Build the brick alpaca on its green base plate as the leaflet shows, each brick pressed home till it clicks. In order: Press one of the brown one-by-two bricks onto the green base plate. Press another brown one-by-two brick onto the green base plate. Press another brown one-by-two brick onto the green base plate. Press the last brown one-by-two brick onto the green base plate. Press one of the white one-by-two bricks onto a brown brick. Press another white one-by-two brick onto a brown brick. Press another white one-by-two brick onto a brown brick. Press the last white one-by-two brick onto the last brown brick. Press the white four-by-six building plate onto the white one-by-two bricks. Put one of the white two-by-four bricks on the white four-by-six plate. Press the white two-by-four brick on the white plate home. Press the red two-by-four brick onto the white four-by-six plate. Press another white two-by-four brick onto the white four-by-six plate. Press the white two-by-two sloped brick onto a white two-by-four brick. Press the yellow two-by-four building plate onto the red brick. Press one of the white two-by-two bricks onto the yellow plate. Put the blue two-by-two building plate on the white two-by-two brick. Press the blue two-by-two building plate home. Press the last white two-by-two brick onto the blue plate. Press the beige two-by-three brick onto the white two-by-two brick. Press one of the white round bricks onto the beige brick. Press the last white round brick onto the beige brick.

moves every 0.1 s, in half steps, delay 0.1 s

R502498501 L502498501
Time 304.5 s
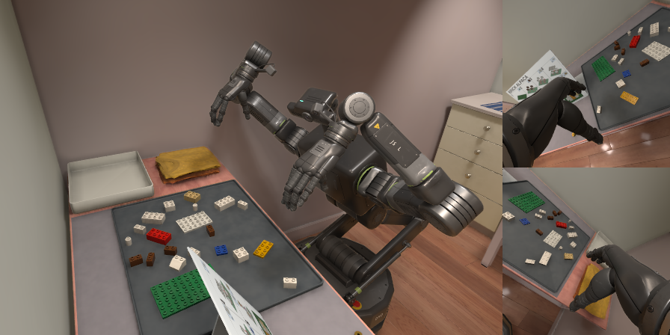C529 R486601510500600500416500446096t515488623i521606624m504606625r487607622l472604602e488596587 L534610413500600500584500554096t515512623i521394624m504394625r487393622l472396602e612608400

R503492503 L503492503
R506480505499500502500e494494492 L505478504499500502500e488496498
R508464506e493482489 L508462506e484486497
R509450505499500502500e498468493 L508450506e489472501
R507444504499500502500e502460491 L506444505499500502500e488464505
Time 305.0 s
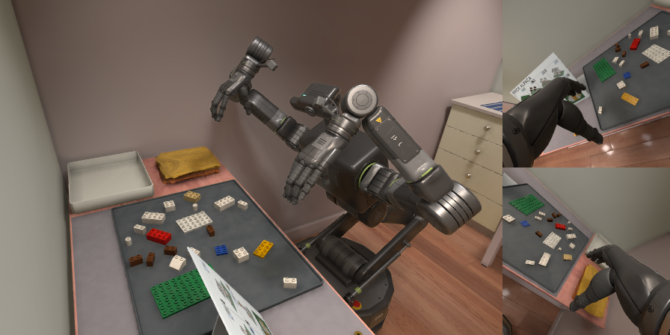C529 R487595511500600499416499446096t515488623i521606624m504606625r487607622l472604602e488592586 L535603414499600499584501554096t515512623i521394624m504394625r487393622l472396602e611605400

R505438504e505456491 L503438503e485460508
R500444503e508456496 L502444501e492458509
R499452502e508456499 L500452500e497460510
R500456500e509458502 L502456501e501460508
R502454501e510454503 L500454503e502458510
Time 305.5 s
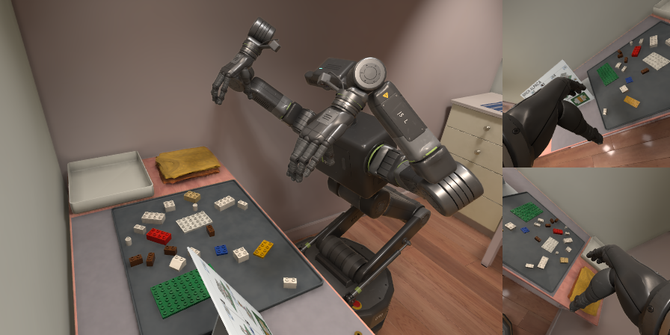C529 R487582511499600499416499446096t515488623i521606624m504606625r487607622l472604602e490583585 L536591414499600499584501554096t515512623i521394624m504394625r487393622l472396602e609596401

R502452501e513452503 L500450503e501456511
R500456500e512456502 L500454500e499460510
R498458499e510458501 L500456500e499462510
R499456502e510458501 L498458499e499462510
R499456502e512458502 L499456502e498462512
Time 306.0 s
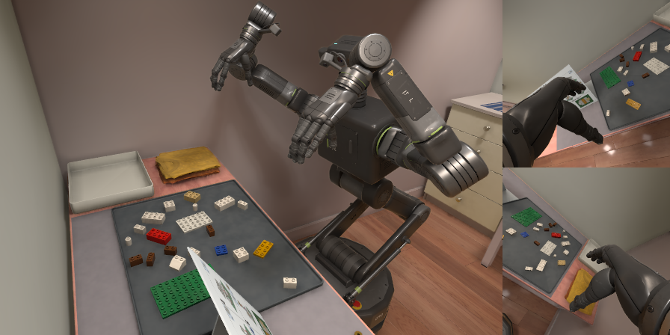C529 R487570511499600499416499446096t515488623i521606624m504606625r487607622l472604602e493569586 L535579414499600499584501554096t515512623i521394624m504394625r487393622l472396602e610584405

R499460502500500500500e510462501 L499460502e497466510
R497462500e508464499 L499462502e495470509
R498462499e508462499 L498464499501500498500e494470510
R500464500500500500500e508462499 L498464499e492470509
R498470499e506468499 L498470499e492476509
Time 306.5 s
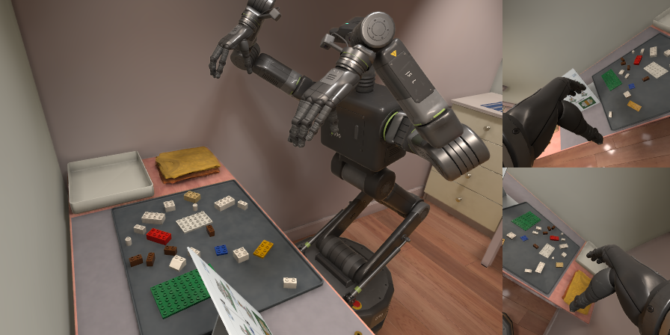C529 R487561511500600499416499446096t515488623i521606624m504606625r487607622l472604602e496560586 L535569413500600500584500554096t515512623i521394624m504394625r487393622l472396602e608575407

R497482500501500498500e503478500 L497482500e492488506
R497494500e498492499 L497494500e487502503
hold
hold
hold
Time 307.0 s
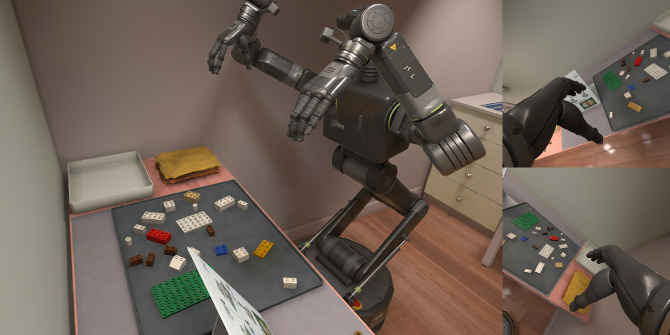C529 R486559510501600500416501446096t515488623i521606624m504606625r487607622l472604602e496557586 L534568413500600500584500554096t515512623i521394624m504394625r487393622l472396602e607575408

L505494504500500500500
hold
B503502500
B509508500
R500498497 L500498497 B518516500
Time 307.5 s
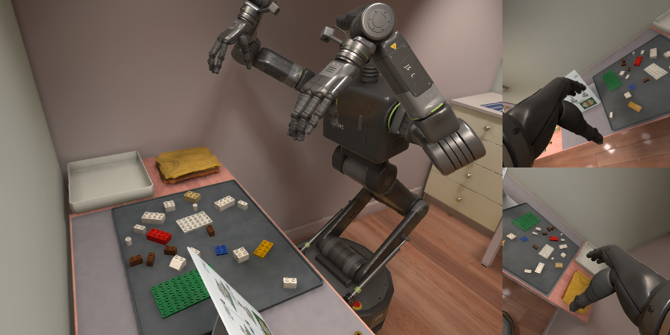C529 R485559510500600500416500446096t515488623i521606624m504606625r487607622l472604602e495557584 L534567412500600500584500554096t515512623i521394624m504394625r487393622l472396602e606575406

B527524500
B535531500
B542536500
B546540500
B547541500
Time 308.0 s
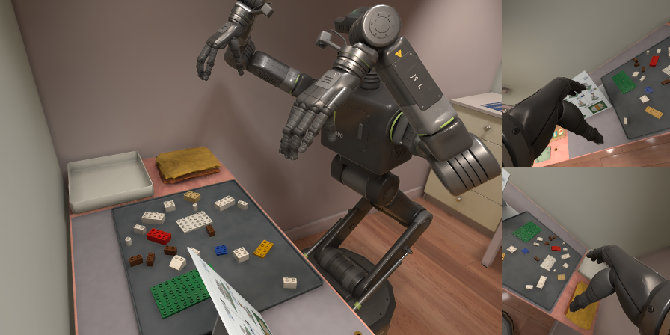C529 R478559483500600500416500446096t515488623i521606624m504606625r487607622l472604602e488557559 L526568386500600500584500554096t515512623i521394624m504394625r487393622l472396602e599575381

B548542500
B547541500
B544539500
B539534500
B533528500
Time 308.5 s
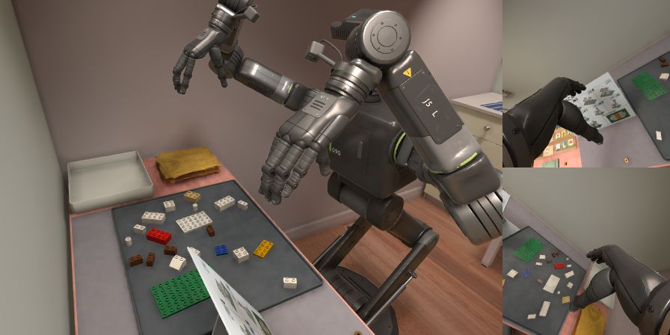C529 R469559454500600500416501446096t515488623i521606624m504606625r487607622l472604602e480557533 L518568357500600500584500554096t515512623i521394624m504394625r487393622l472396602e591575355

B525522500
B516514500
B507507500
hold
hold
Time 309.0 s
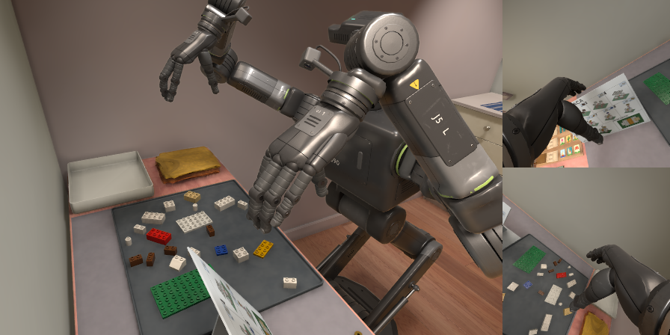C529 R466559442500600500416500446096t515488623i521606624m504606625r487607622l472604602e476557518 L514567345500600500584500554096t515512623i521394624m504394625r487393622l472396602e587574339

hold
hold
hold
hold
hold
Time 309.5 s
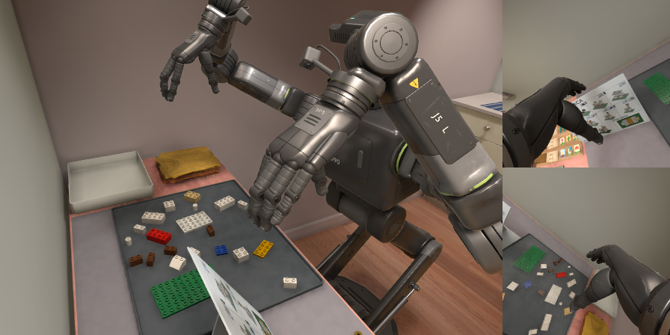C529 R466559442500600500416501446096t515488623i521606624m504606625r487607622l472604602e476557518 L514568344500600500584500554096t515512623i521394624m504394625r487393622l472396602e587575340

hold
hold
hold
hold
R503500500
R505502497498500496500
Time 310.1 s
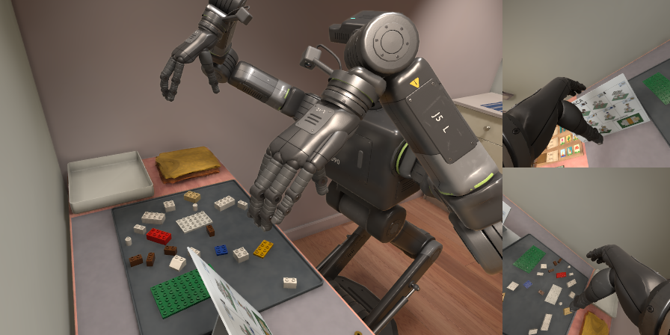C529 R466559442500600500416500446096t515488623i521606624m504606625r487607622l472604602e476557518 L514567345500600500584500554096t515512623i521394624m504394625r487393622l472396602e587575339

R508508491494500492500
R513514485490500487500
R516520477487502478500e494512501
R524522471485504472500e496510502
R529526465481506466500e494514501
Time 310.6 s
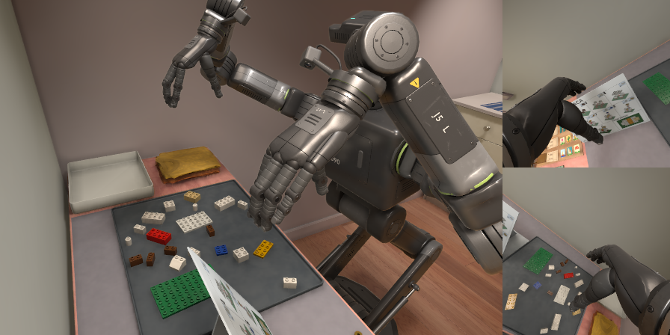C529 R469562438510599495416505446096t515488623i521606624m504606625r487607622l472604602e475559517 L514567345500600500584500554096t515512623i521394624m504394625r487393622l472396602e587575339

R535530461479506459500e490524497
R540530458477508450500e487532497
R547526456476512441500e488530498
R553522456477516434500e489534501
R556516455478520427500e489536504
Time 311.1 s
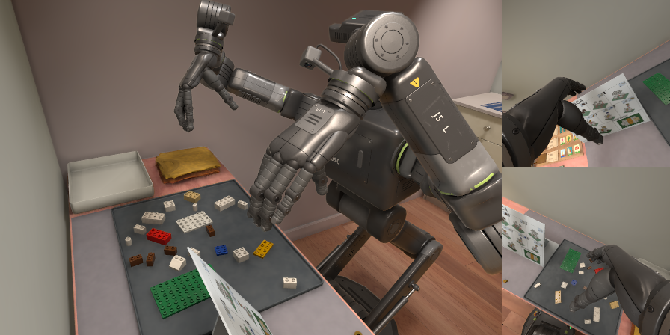C529 R479569427545586477419529449096t515488623i521606624m504606625r487607622l472604602e473565517 L514567345500600500584500554096t515512623i521394624m504394625r487393622l472396602e587575339

R557510454481524416500e489538501
R556498455485528406500e489542501
R549486457489530397500e489546501
R539474460495532391500e490546502
R525462461498534384500e492544504
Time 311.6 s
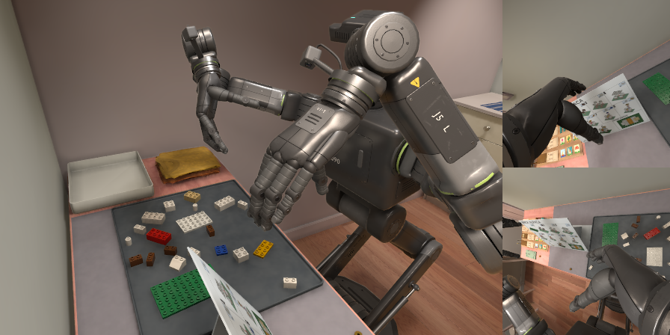C529 R495568414584523451454579459096t515488623i521606624m504606625r487607622l472604602e470576517 L514568345500600500584500554096t515512623i521394624m504394625r487393622l472396602e587575339

R511448462503536375500e495538506
R495442465508536369500e496534507
R479434466512534364500e498530509
R462436471512532367500e498526506
R451438475513530372500e499514507
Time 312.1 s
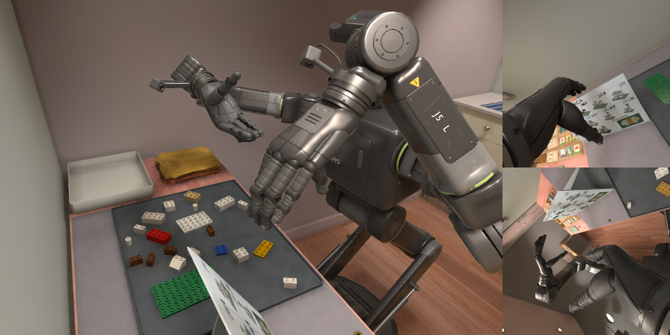C529 R495553404553454429534588467096t515488623i521606624m504606625r487607622l472604602e469583519 L514567345500600500584500554096t515512623i521394624m504394625r487393622l472396602e587574339

R446444481513526378500e501504508
R443452487511524384500e502496510
R442466491510524388500
R443480494509524393500
R443494499510524394500
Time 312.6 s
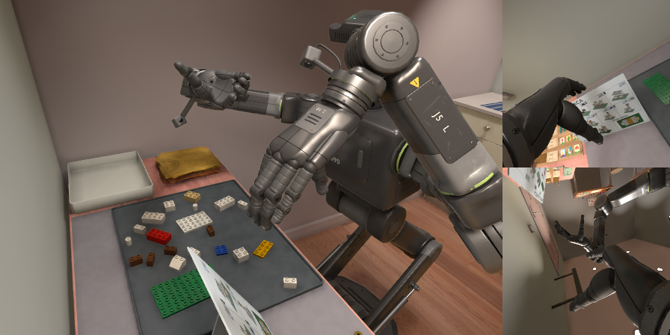C529 R478540398477448418589523460096t515488623i521606624m504606625r487607622l472604602e469584521 L514567345500600500584500554096t515512623i521394624m504394625r487393622l472396602e587574339

R445512504510524394500
R448528509511524397500
R454544514510526401500
R461556519510528404500e502492507
R468568526510530407500e504488508
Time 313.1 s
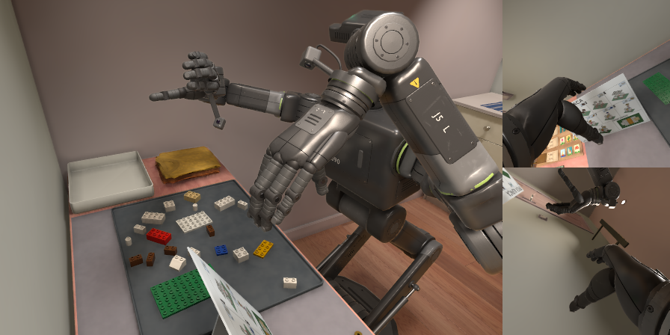C529 R462549399433507426561449439096t515488623i521606624m504606625r487607622l472604602e470580524 L514567345500600500584500554096t515512623i521394624m504394625r487393622l472396602e587575339

R476576532510534410500e504486511
R484582538511536415500e505484507
R493588543513538419500e503488505
R499588548513538425500e503490505
R506590552514540431500e502494507
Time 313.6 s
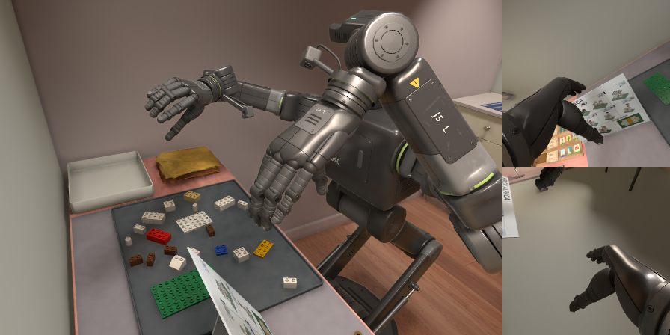C529 R457569407439559447500433425096t515488623i521606624m504606625r487607622l472604602e471577526 L514568345500600500584500554096t515512623i521394624m504394625r487393622l472396602e587575339

R512588557515540435500e502496507
R517584558516540440500e502496504
R521580559516540446500e500500503
R522574560517540452500e502496504
R525564557517536457500e500500503
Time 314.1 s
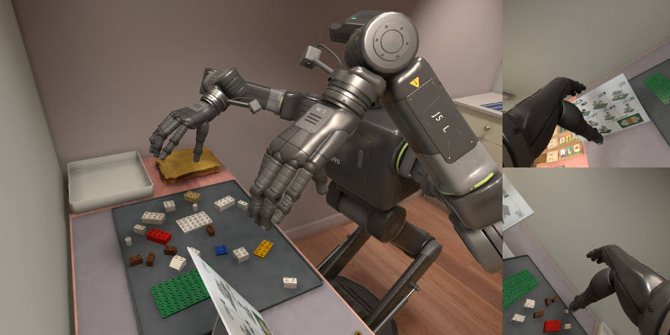C529 R461595424471593476439463430096t515488623i521606624m504606625r487607622l472604602e471577528 L514568345500600500584500554096t515512623i521394624m504394625r487393622l472396602e587575339

R526554556517532464500e502498504
R526548550517528470500e499504502
R522538545515526476500
R519532539514522480500
R516520531510518485500
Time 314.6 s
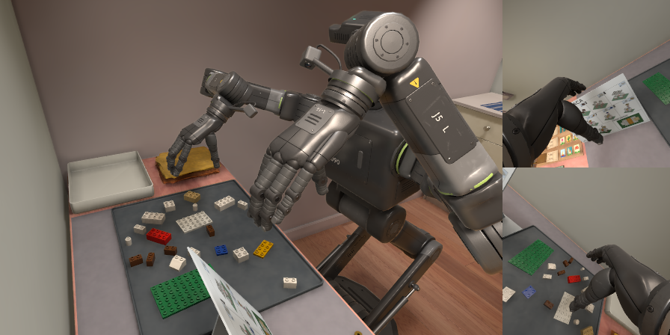C529 R467608437494600494416492446096t515488623i521606624m504606625r487607622l472604602e471577529 L514568345500600500584500554096t515512623i521394624m504394625r487393622l472396602e587575339

R514514524509512489500
R508508515505508494500
R505502507
R503500503
hold
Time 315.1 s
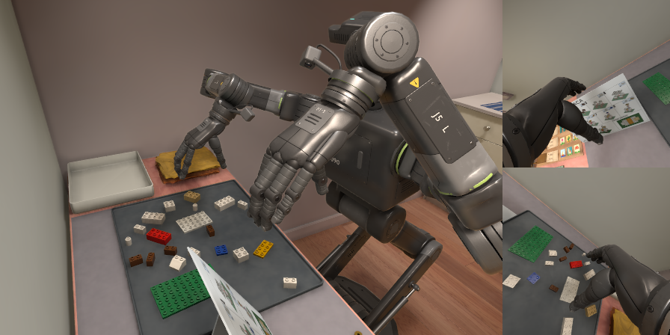C529 R470611441500600500412500453096t515488623i521606624m504606625r487607622l472604602e471577529 L514567345500600500584500554096t515512623i521394624m504394625r487393622l472396602e587575339

hold
hold
hold
R502496501
hold
R503496503
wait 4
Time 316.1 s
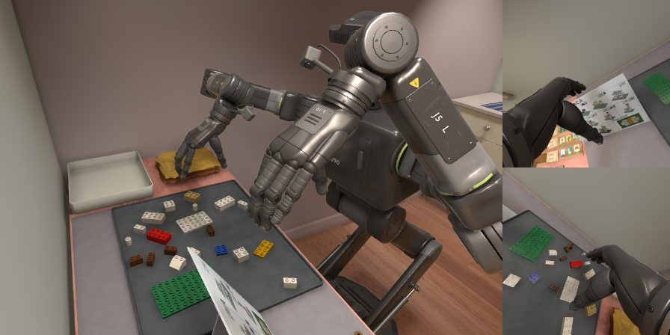C529 R470611442500600500412500453096t515488623i521606624m504606625r487607622l472604602e471577529 L514567345500600500584500554096t515512623i521394624m504394625r487393622l472396602e587575339

Rr500497501
Ri501500500m501500500r500476499l501488505
Ri502500500m502500500r501442481l505457504
Rr502439455l507437481
Ri502500500r502460450l506449455
Rl502477457
Rr501499488l500497475
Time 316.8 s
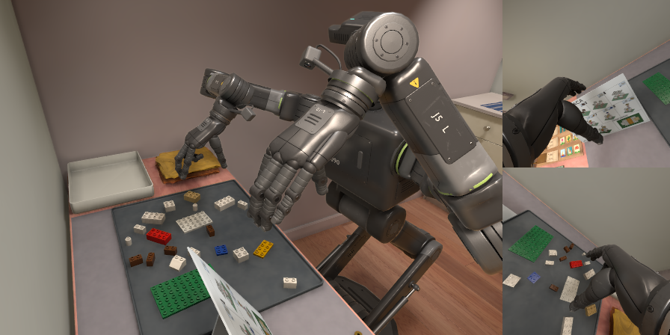C529 R470611442500600500412500453096t515488623i523606624m506606625r489541583l478541587e471577529 L514567345500600500584500554096t515512623i521394624m504394625r487393622l472396602e587575339

Rl500500494
R502500501t500503501i500493501m500496500r501501495l501500496
R502506501t500509501i500488501m500490500
R503514500t500511501i500486501m500488500r500500496
R504524501t500511500i500488500m500488500
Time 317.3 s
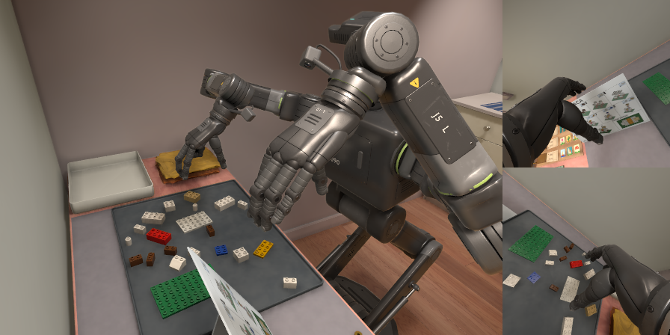C529 R470612442500600500412500453089t515493624i524596626m506600625r490541567l479539560e471578529 L514567345500600500584500554096t515512623i521394624m504394625r487393622l472396602e587575339

R504532501500502500500t500511500i500489500m500488500
R504540501t500513500i500489500m500488500
R506546499t500514500i500489500m500488500
R507552501500502500500t500512500i500488500m501488500
R507558501t500511500i500489500m501488500e497522500
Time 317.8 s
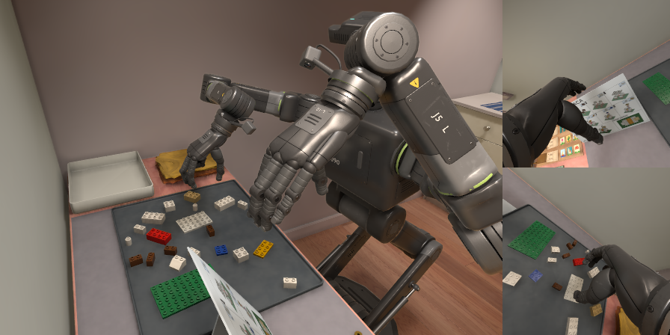C529 R471622441500600500411500454053t515512624i524578626m506581625r490540566l479539560e470583529 L514567345500600500584500554096t515512623i521394624m504394625r487393622l472396602e587575339

R507560501500502500500t500510500i500494500m500490500
R506558502i500496500m500495500
R506558502500502500500t500503500i500499500m500497500
R504558501t500499500i500498500
R503556500500502500500t500504499i500497499m500496499r500500499l500500499
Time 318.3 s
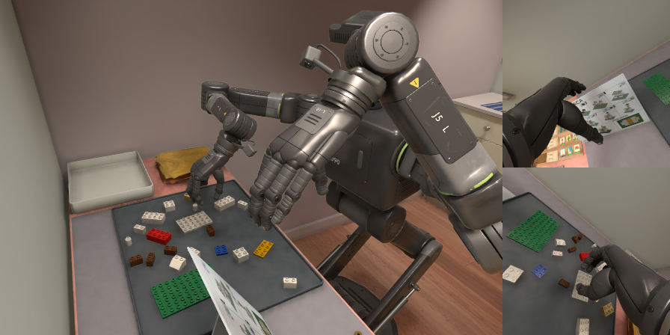C529 R472635442500600500411500455032t515523624i524569626m506570625r490540566l479539560e470588529 L514567345500600500584500554096t515512623i521394624m504394625r487393622l472396602e587575339

R503552500t500501500i500501500m499500500r499500500l500501500
R503544500500502500500i500501500m500501500l500501500e499518494
R503538500499502502500m500501500r500500501l500500501e499514494
R502530501
R503526503
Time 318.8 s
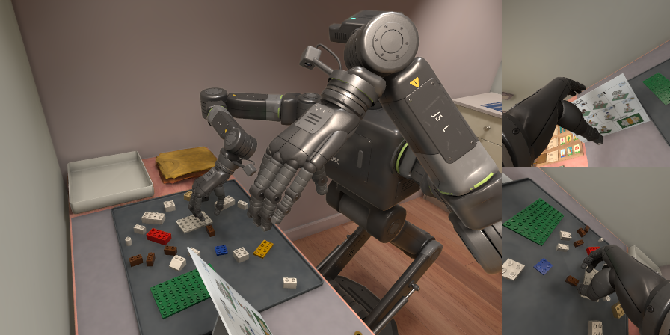C529 R472648441500600500410500456030t515524624i524569625m506569625r490540566l479540560e470594528 L514567345500600500584500554096t515512623i521394624m504394625r487393622l472396602e587574339

R502518501
R502512501
hold
R502500501
hold
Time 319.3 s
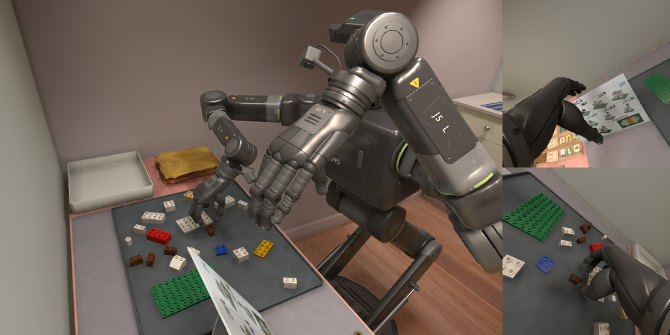C529 R472653441500600500410500457030t515524624i524569625m506569625r490540566l478539560e470597528 L514567345500600500584500554096t515512623i521394624m504394625r487393622l472396602e587575339

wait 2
R502500501500502500500
R500504503
R499508502
R499510502
R502510501
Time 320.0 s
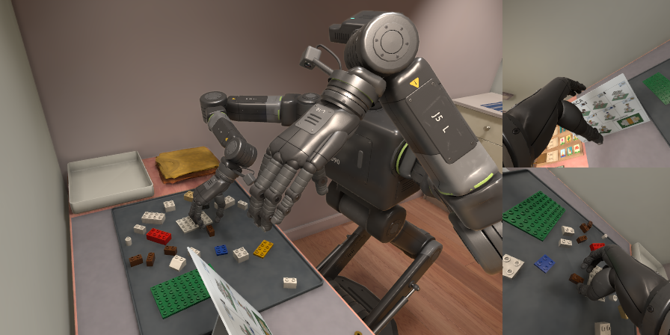C529 R472655441500600500410500457030t515524624i524569625m506569625r490540566l478539560e470598527 L514567345500600500584500554096t515512623i521394624m504394625r487393622l472396602e587575339

R502510501
R502510501
R502510501
R502510501
R500510500
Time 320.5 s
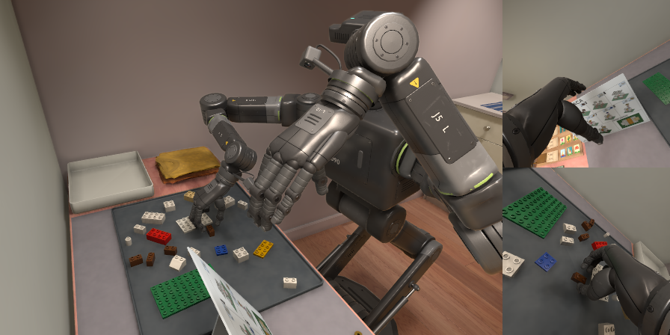C529 R472658441500600500410500457030t515524624i524569625m506569625r490540566l478539560e470599527 L514567345500600500584500554096t515512623i521394624m504394625r487393622l472396602e587575339

R500510500
R502510501
R502510501
R502508501
R502506501
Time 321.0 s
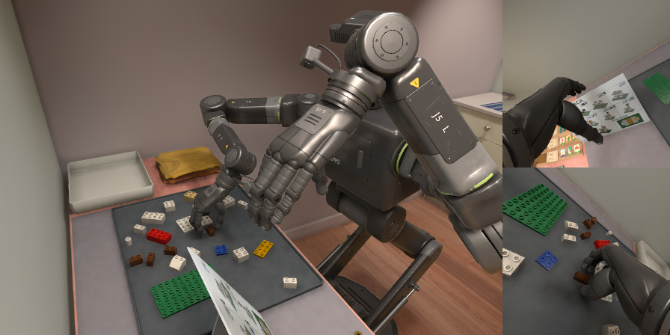C529 R472661441500600500410500457030t515524624i524569625m506569625r490540566l478539560e470601527 L514567345500600500584500554096t515512623i521394624m504394625r487393622l472396602e587575339

R502504501
R502504501
R500504503
R500504503
R502504501
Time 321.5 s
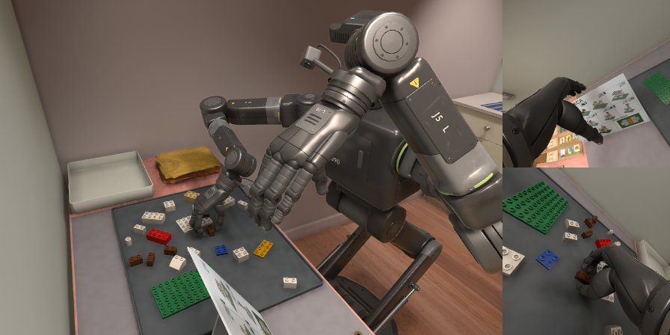C529 R472662441500600500410500457030t515524624i524569625m506569625r490540566l478539560e470602527 L514567345500600500584500554096t515512623i521394624m504394625r487393622l472396602e587575339

R502504501
R502498501t500501500
hold
hold
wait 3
R502490501t500501500i500499500
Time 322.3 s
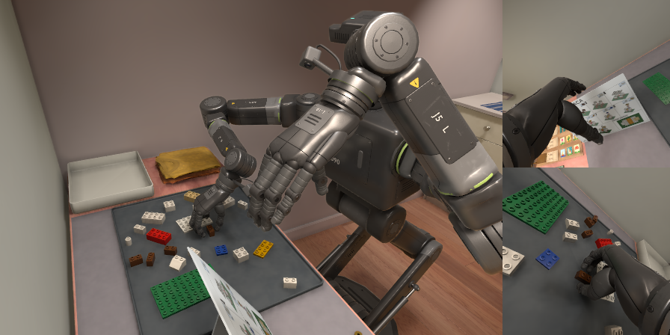C529 R472662441500600500410500457030t515524624i524569625m506569625r490540566l478539560e470602527 L514567345500600500584500554096t515512623i521394624m504394625r487393622l472396602e587575339

R502484501t500505500i500495500m500496500
R502486501
Rt500505500i500495500m500496500
Rt500504500i500495500m500496500
Rt500504500i500495500m500496500
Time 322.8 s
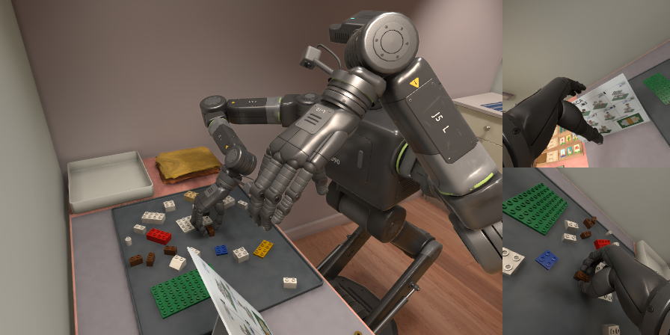C529 R472660441500600500410500457020t515530624i524564626m506565625r490540566l479539560e470601527 L514567345500600500584500554096t515512623i521394624m504394625r487393622l472396602e587575339

Rt500504500i500494500m500496500
Rt500504500i500494500m500496500
Rt500499500i500499500m500495500
Rt500502499i499498499m500499500
Rt501511497i499494498m500497499r500500498l500500498
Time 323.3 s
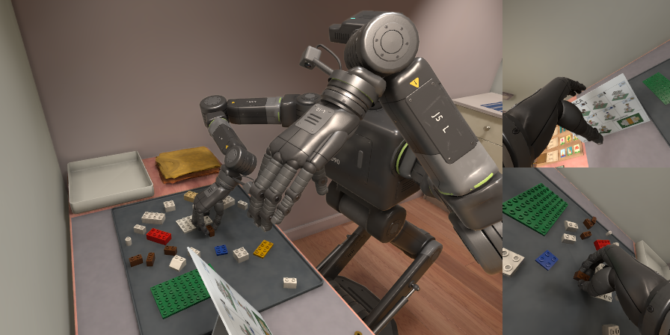C529 R472660441500600500410500457014t515531625i524559626m506560626r490540566l478539560e470601527 L514567345500600500584500554096t515512623i521394624m504394625r487393622l472396602e587575339

Rt502521493i498490497m499495497r500500497l501500497
Rt503525491i498488496m499491495
R502490501500496500500t503523491r500500497l501501497
R501478498500486500500i498487495m500489495r500500497
R501468490498476499500l501500498
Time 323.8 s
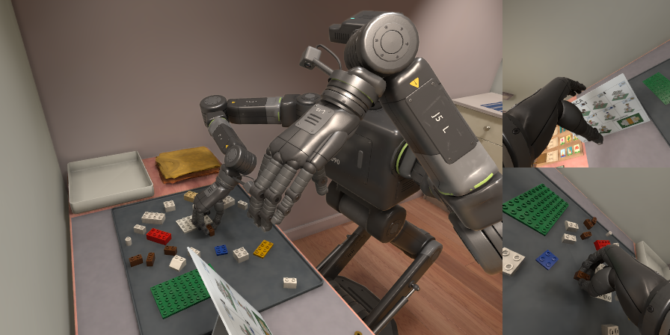C529 R472659441500600500411500454010t515534624i524558626m506560625r490540562l479540556e470600528 L514568345500600500584500554096t515512623i521394624m504394625r487393622l472396602e587575339

R500468479500468500500i497487495r500500497l500500498
R496470471500462500500
R495476465500458500500r500500497l500500498
R498480462498458499500
R498484462499460502500r500501498l500501498e496484489
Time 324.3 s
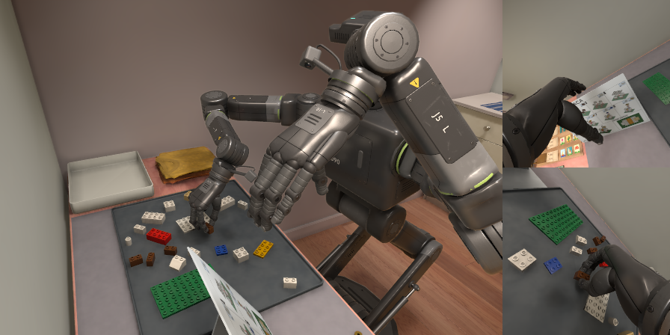C529 R471653435500600500428501431010t515534624i524558626m507560625r490540559l479540553e470597529 L514567345500600500584500554096t515512623i521394624m504394625r487393622l472396602e587575339

R496486461499460502500
R498488459500458500500
R498490459498458499500r499501499l500501499
R498492459498460499500
R498494459499460502500
